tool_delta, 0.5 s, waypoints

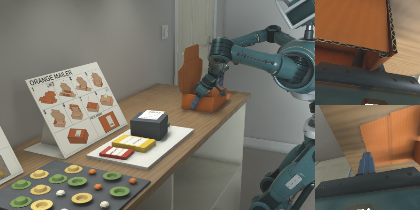R 359 491 2214, -3 100 1, -43 0 -90, 0. L 176 524 1869, -45 86 23, -44 1 -90, 22. Base. Camera 548, 0 27 96, 100 0 0

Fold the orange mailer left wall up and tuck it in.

R498492506500502500500 L504502505499498500500 B500500500
